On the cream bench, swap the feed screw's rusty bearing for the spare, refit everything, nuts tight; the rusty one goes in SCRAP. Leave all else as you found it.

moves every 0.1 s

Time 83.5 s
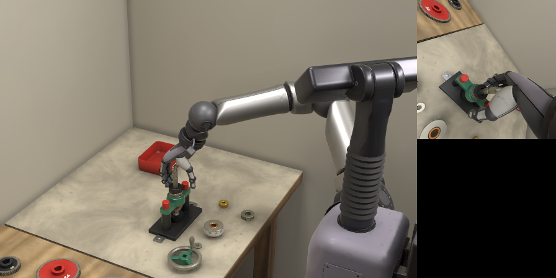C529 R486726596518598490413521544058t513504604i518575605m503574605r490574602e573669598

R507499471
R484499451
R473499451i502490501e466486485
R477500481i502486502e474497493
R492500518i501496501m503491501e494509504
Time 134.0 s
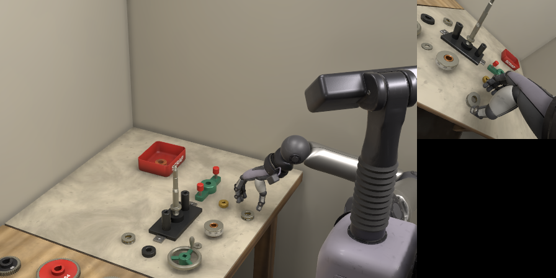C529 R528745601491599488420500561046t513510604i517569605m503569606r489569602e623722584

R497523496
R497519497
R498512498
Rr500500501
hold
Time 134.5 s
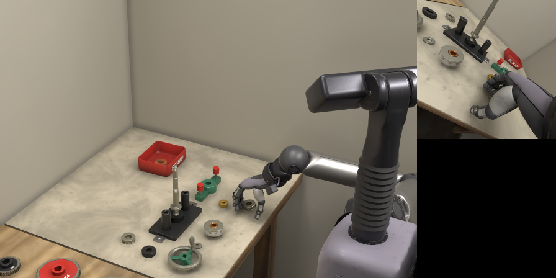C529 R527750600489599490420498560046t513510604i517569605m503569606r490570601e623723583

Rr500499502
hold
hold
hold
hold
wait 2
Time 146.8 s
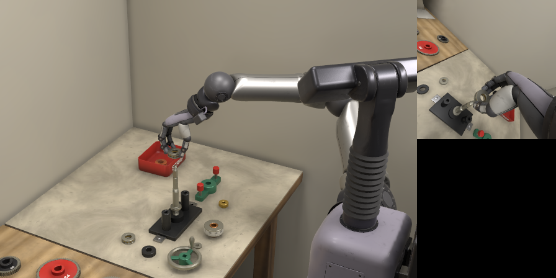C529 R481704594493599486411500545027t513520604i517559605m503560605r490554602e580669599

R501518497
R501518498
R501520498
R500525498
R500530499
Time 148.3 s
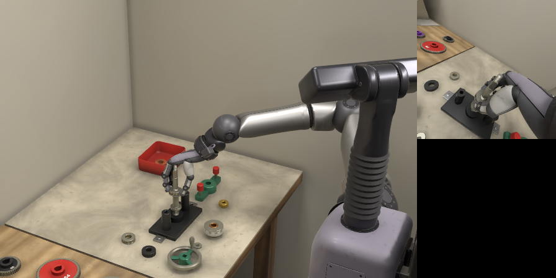C529 R482731594481592464411499545027t512520604i517559605m503560605r490554602e585683604

R500522499500500499500
R500523499502500497500
R500520499503500498500
R500514499503500498500
R500508499
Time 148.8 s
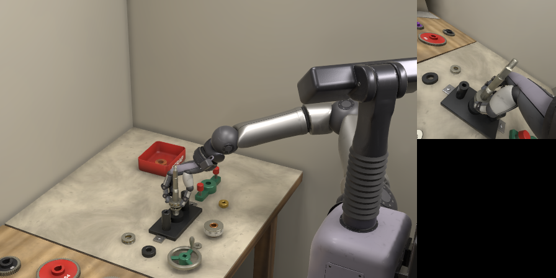C529 R481738594483593467411500545027t512520604i517559605m503560605r490554602e584684605

hold
hold
hold
Rt501514497i500492498m501494499
Rt500505499i500497499m500498499
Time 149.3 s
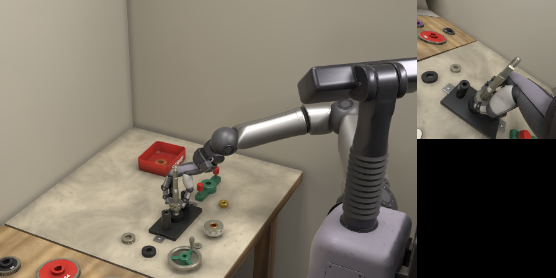C529 R481739594484593467411500545027t512520604i517559605m504561605r490554602e583684605

Rt500499500i500501500m500501500r500501500
Rt500498500i500502500m500502500r500503500
Rt500497500i500503500m500503500r500504500
Rt500496500i500504500m500504500r500505500
Rt500488500i500512500m500512500r500513500
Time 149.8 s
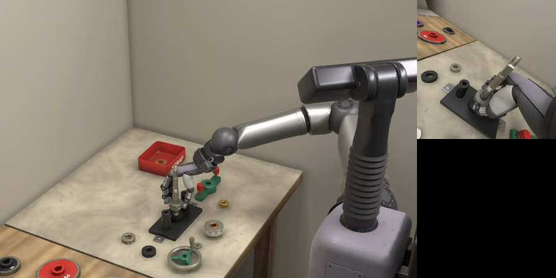C529 R482739594484593467411500545036t513515604i517563605m504565605r490558602e583684605

Rt500488500i500512500r500518500
Rr500514500
Rr500508500
Rt500498500
hold
R500498499
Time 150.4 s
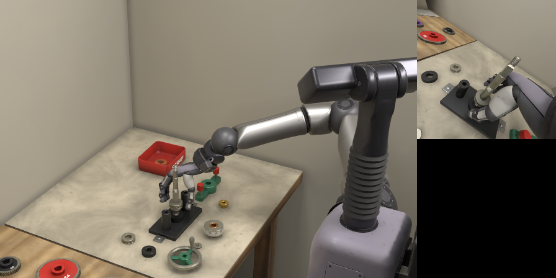C529 R482739594484593467411500545058t512504604i517574605m504574605r490575602e583684605

R500488499
R500477499
R500467499
R500462499
R500461498e504493498
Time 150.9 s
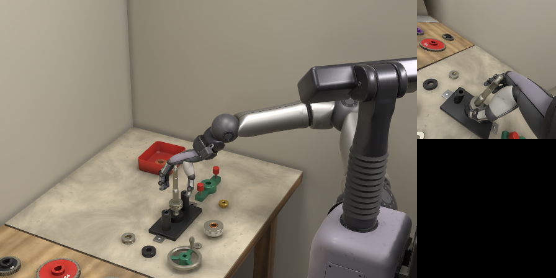C529 R481728594483593467411500545058t512504604i517574605m504574605r490575602e584682604

R500460498e503493498
R500460499
R501461500
R505466507
R510473516
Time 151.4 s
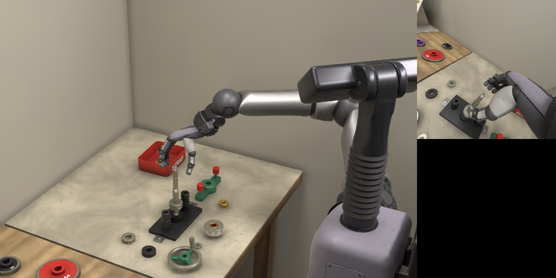C529 R482713595484593467411500545058t512504604i517574605m504574605r490575602e585678603

R518486532
R524499545
R528511553499500501500
R530518556
R530525555
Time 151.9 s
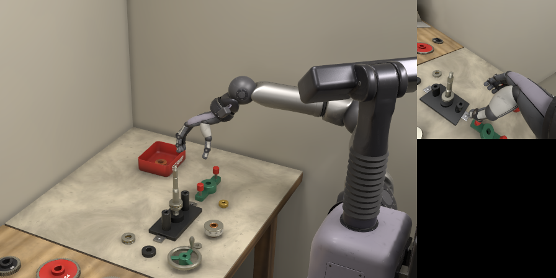C529 R493715615483592466411500545058t512504604i517574605m504574605r490575602e593684604

R529529552
R526534547500500500500
R522537541
R517539532499501500500
R513538524
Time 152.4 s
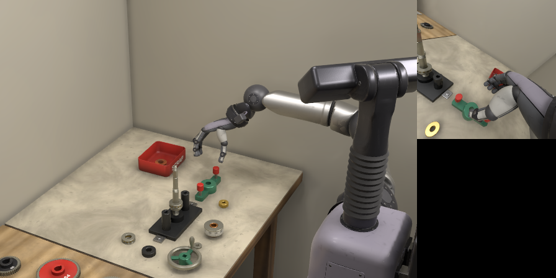C529 R502730633482592465411500545058t512504604i517574605m504574605r490575602e597692605

R509534515
R505529508
R502518503
R501509500
hold
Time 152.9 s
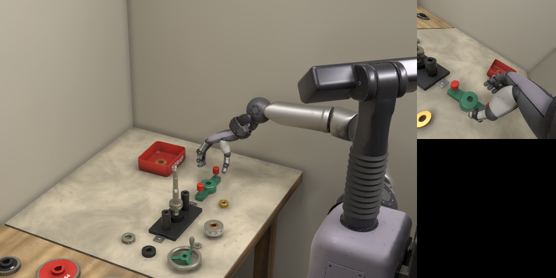C529 R504739637482592465411500545058t512504604i517574605m504574605r490575602e598694605

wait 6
R499499498
hold
hold
R500499499
hold
hold
hold
hold
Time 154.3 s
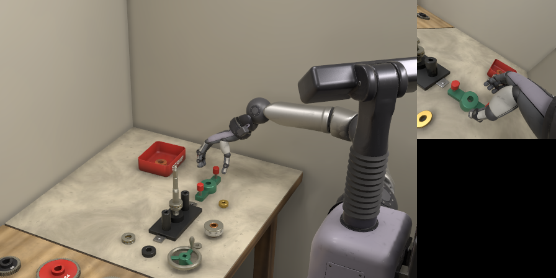C529 R504739636482592465411500546058t512504604i517574605m504574605r490575602e598694605

hold
R498509496
R496518493500499500500
R495524491
R495524490
R495521491
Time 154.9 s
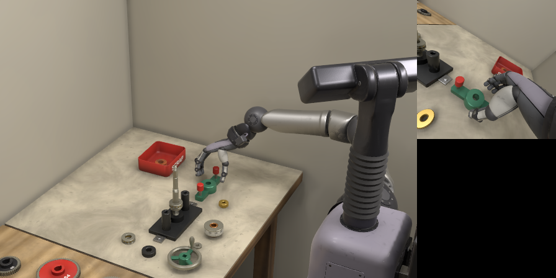C529 R503746634483592465411500545058t512504604i517574605m504574605r490575602e597695605

R496517492e498506501
hold
R499505497
hold
hold
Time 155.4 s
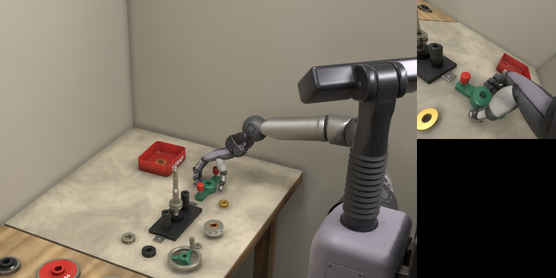C529 R502751632483592465411500545058t512504604i517574605m504574605r490575602e596696606

hold
Rt500509500i500492500m500492500r500492500
Rt500513500i500488500m500488500r500488500
Rt500512500i500489500m500488500
Rt500511500i500488500m500488500r500488500
Rt501505499i500497499m500500499r500496500
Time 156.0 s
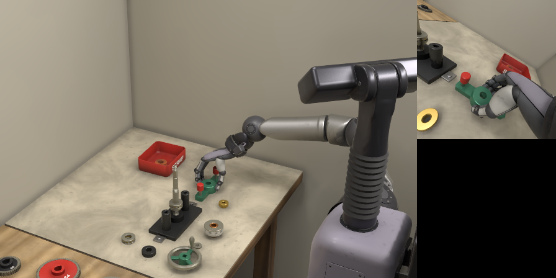C529 R502750632482592465411500545039t512513605i518565606m503564606r490563602e596696606

Rt502519496i500490498m500497498r500499500
Rt503532490i499484495m500494497r500501500
Rt503534489i499481495m500491498
R500499499t503534488i499478494m500488497r500497500
Rr500496500
hold
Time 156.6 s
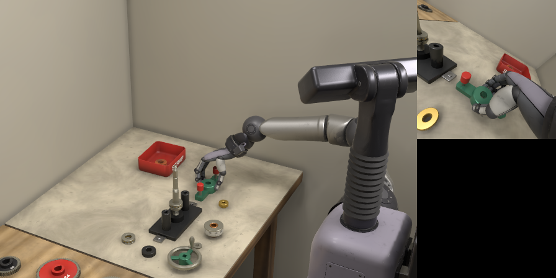C529 R502751632483592465411500545037t513515604i518565605m503565605r490559602e596697606

Rm501487497r500498500
Rr500495499
hold
R500498499
R500493499i499477494r500499499
R500487499
R500479499
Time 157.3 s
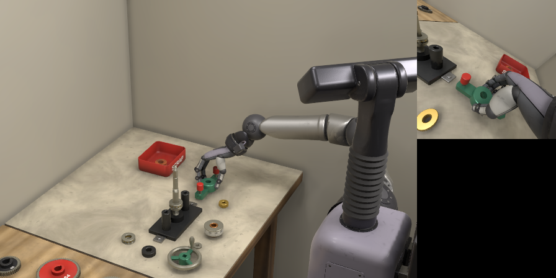C529 R502749633483592465411500545037t513515604i517565605m503565605r489557602e596696606

R500472498t503534488r500497499
R499463498
R499455496
R497446493
R495440489
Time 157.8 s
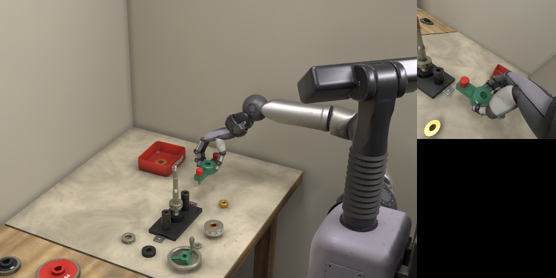C529 R501732631483592465411500545037t513515604i517564605m503564605r489557601e598693605

R492437484
R490437478
R486441471
R483446465
R479453458e487481497
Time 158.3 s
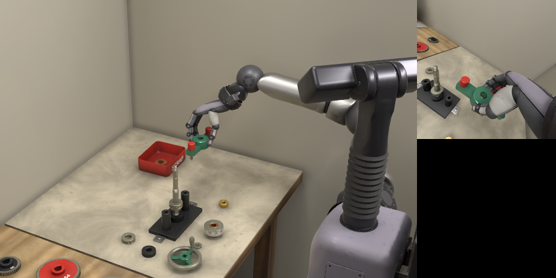C529 R496709621483592465411500545037t513515604i517564605m503564605r489557601e594685604

R477461453
R475472451
R475482452
R478492455
R481500460
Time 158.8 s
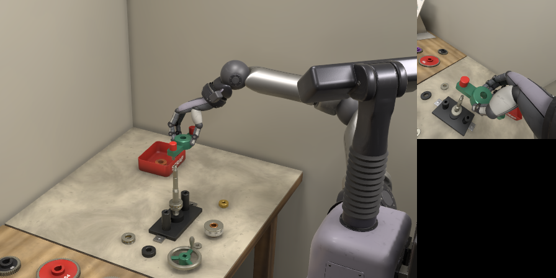C529 R485700602483592465411500545037t513515604i517564605m503564605r489557601e588677602

R485507469
R489511478t502534488i500478494r500498500
R494509487
hold
Rr501499500
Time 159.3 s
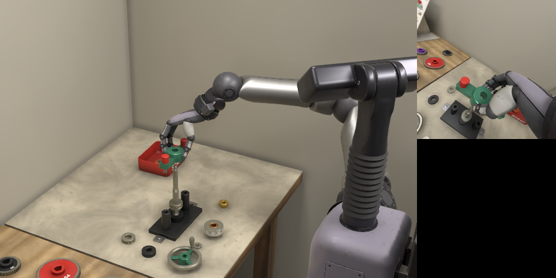C529 R482704595483592465411500545037t512515604i518564605m503565605r489557602e585675602

hold
hold
hold
hold
R501504498
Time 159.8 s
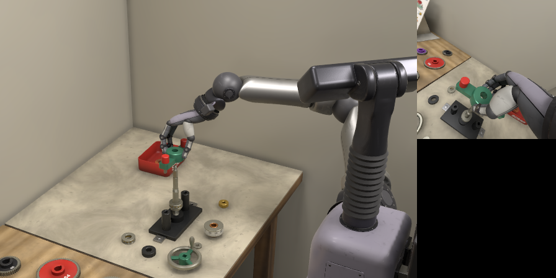C529 R482704595483592465411500545037t512515604i518564605m503565605r490557602e585675602

R500510497
R500516498
R500518498
R501523499
R501529498
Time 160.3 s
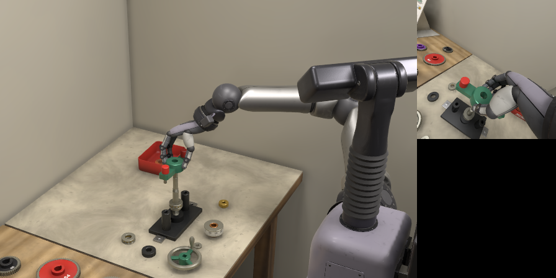C529 R482712595483592465411500545037t512515604i518564605m503565605r490557602e585677602

R501533499e502515505
R500534499e501513504
R501530499e500510503
R501525498e500507502
R501519498
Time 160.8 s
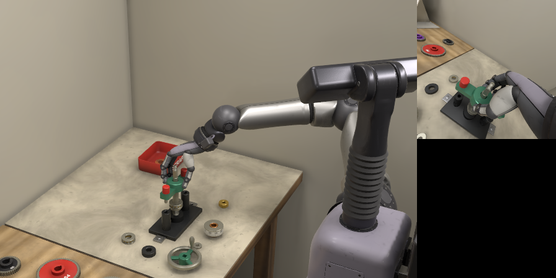C529 R482726595483592465411500545037t512515604i518564605m503565605r490557602e585682604

R501515498
R500512499
R500511499
R500510499
R500510499
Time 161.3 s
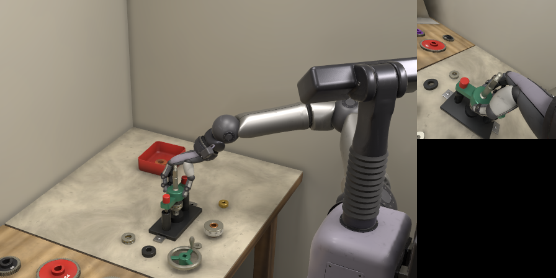C529 R482732595483592465411500545037t512515604i518564605m503565605r490557602e585683604

R500511498
R500510498t504534488m501487496r500498500
R500507499
hold
Rr499500500
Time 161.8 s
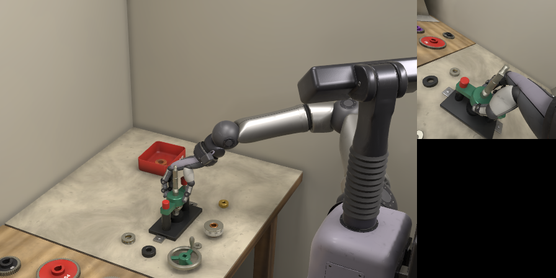C529 R482735595483592465411500545037t512515604i518564605m503564605r490557602e585684604

hold
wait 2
R500500498t501518496i499489498m501493498
Rt500499500i500499500m500499500
Rt500499500i500501500m500501500r500502500
Rt500498500i500503500m500503500r500503500
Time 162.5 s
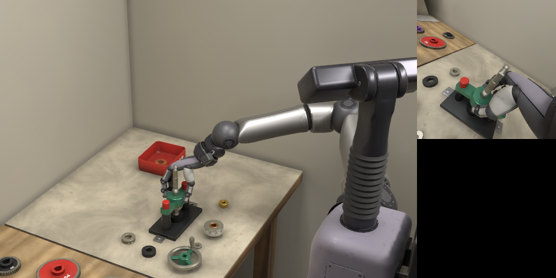C529 R482735595483592465411500545041t512512605i518566605m503566605r489558602e585684604

Rt500498500i500504500m500504500r500505500
Rt500492500i500508500m500508500r500512500
Rt500492500m500508500r500513500
Rt500495500i500503500m500504500r501510500
hold
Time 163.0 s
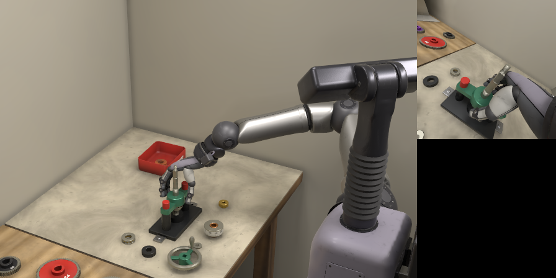C529 R482735594483592465411500545056t512505605i518573606m503574605r489572602e584684604

Rm500499500
R500493499t501501500m500499500
R500481499
R500470499
R500463499
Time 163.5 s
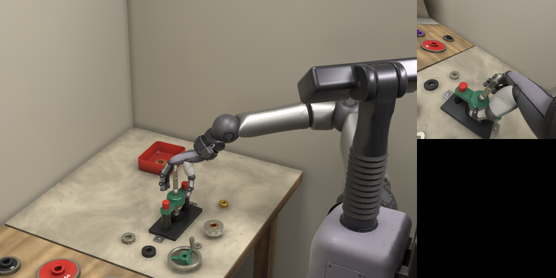C529 R482729594483592465411500545054t513506605i518573606m503573605r490573602e585683604

R500460499
R500458499
R498459497501500500500e498491497
R494462494502499499500
R483473486505498498500
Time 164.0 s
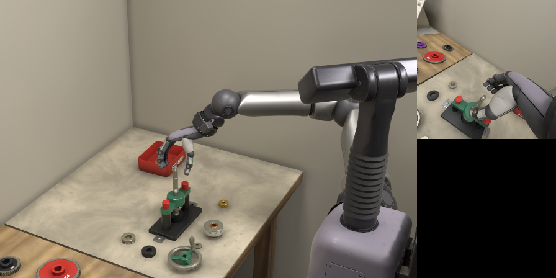C529 R481713594483593466410500544054t513506605i518573606m503573605r490573602e585678603

R468490475509497496500
R456508467512496495500
R449523462514495494500
R451533463515495494500e438487475
R457540467515495495500
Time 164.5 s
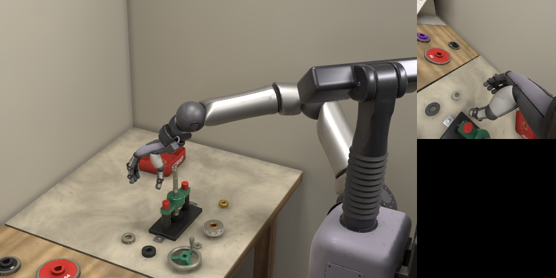C529 R463719581493598483408500539054t513506605i518573606m503573605r490573602e564669595

R465543472514495496500
R474544479512495496500
R483541485510496496500
R490536491508497497500
R495526494506498498500
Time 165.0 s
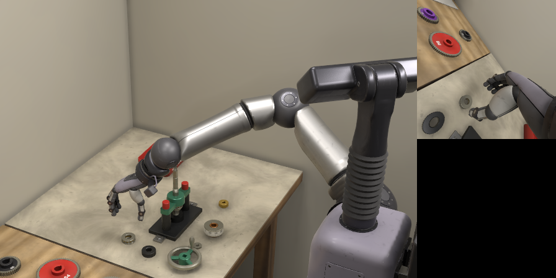C529 R454736575499600498406500533054t513506605i518573606m503573605r490573602e547670587

R499515497e493505498
R500505498
hold
hold
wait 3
R500509499t500501500r500496500
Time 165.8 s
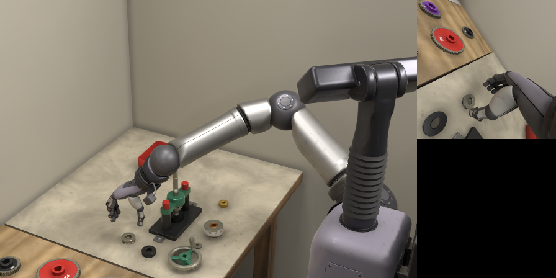C529 R453739574500600500405500532054t513506605i518573606m503573605r490573602e545671586

R500519500t500510500i500495500m500497500
R500527500t500503500i500497500r500497500
R500527499t500509500i500495500m500497500
R501524499t501521496i500488499m500492499
R501519499t500499500i500499500m500498500
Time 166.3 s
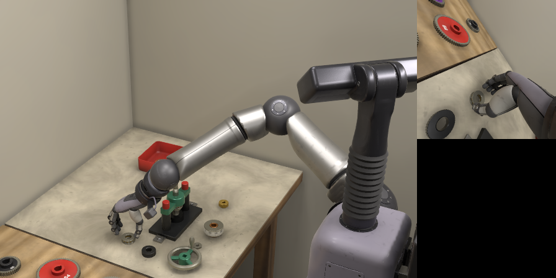C529 R453749575500600500405500533031t513521604i518563605m503567605r490570602e542674586

R500511498i500503500
Rt499486501
Rt500489501i500503500
R500502500t500495500
Rt500499500
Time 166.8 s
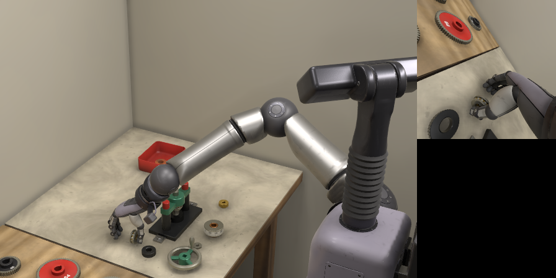C529 R453752575500600500405500532048t513508605i518569605m503568605r490570602e541675586

Rt500502500
hold
hold
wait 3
R500490499e503499502
R500482499e505496502
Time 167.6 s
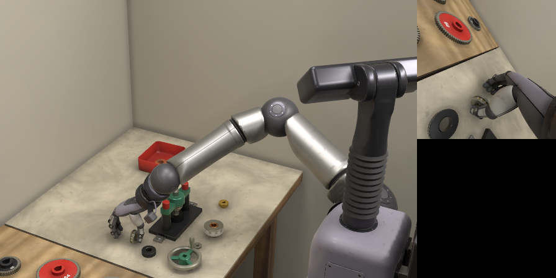C529 R453750575500600500405500532046t513510605i518569605m503568605r490570602e542675586

R500476499e507493502
R501475498
R501477499
R500480499
R500487499
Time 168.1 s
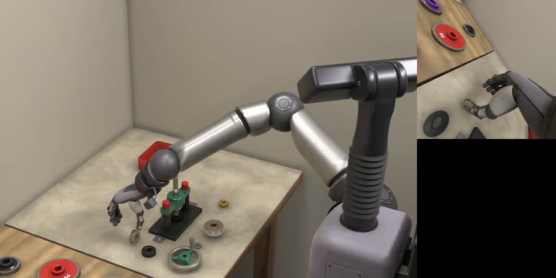C529 R453741575500600500405500532046t513510605i518569605m503568605r490570602e544672586

hold
hold
hold
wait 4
R498489506
R495480515
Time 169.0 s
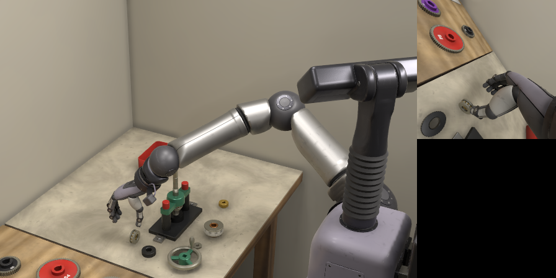C529 R453739576500600500405500533046t513510605i518569605m503568605r490570602e545671586

R490476530
R487480541
R485488546
R486495544
R488503536
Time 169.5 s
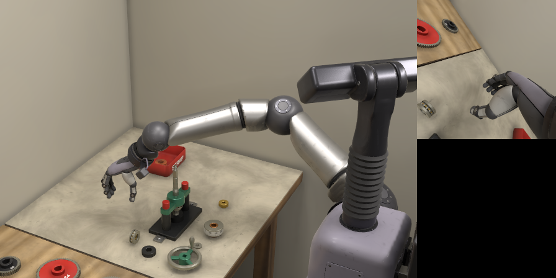C529 R447733593500600499405500532046t513510605i518569605m503568605r490570602e544675588

R491508527
R495507516
hold
hold
hold
hold
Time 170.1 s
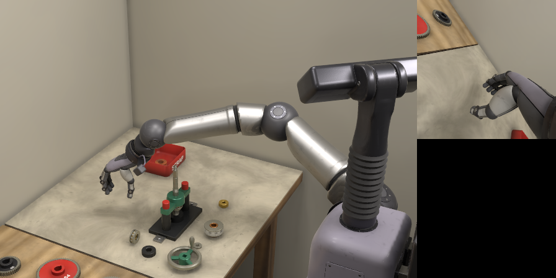C529 R446735599500600500405500532046t513510605i518569605m503568605r490570602e542679588

hold
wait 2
R503494489t500494500i500506500m500506500r500505500e504497501
R507490478e507490501
R512491462e509483499
R516497452e509479496
